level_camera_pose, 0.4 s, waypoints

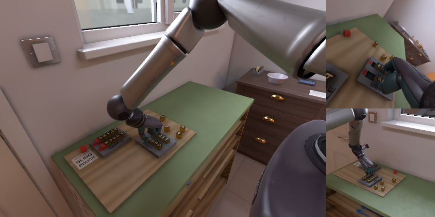R -64 455 515, 1 100 2, 67 -2 74, 8, tips 17 30 124, 16 61 125, 7 45 62, -10 42 56, -22 41 51. Base. Camera 1361, -1 52 85, 100 2 0
R484614379501600502567498574008t500500500i500500500m500500500r500500500l500500500 B500500500

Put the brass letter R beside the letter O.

R484613379500600501568499574014t500495500i499504500l501499501
